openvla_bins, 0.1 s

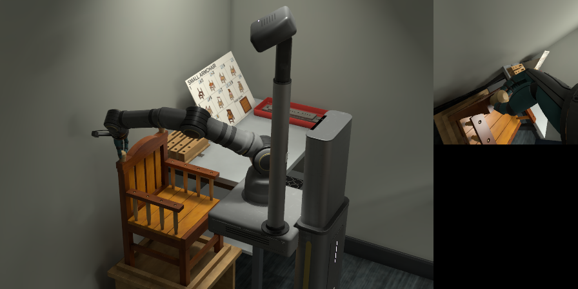R -350 31 2593, -1 88 48, 12 -47 87, 25, tips 11 19 104, 18 57 106, 3 56 105. Base. Camera 1782, 0 -88 -47

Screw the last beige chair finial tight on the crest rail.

128 128 128 128 94 110 90 128 126 128 128 129 128 128 128 128 128 128 128
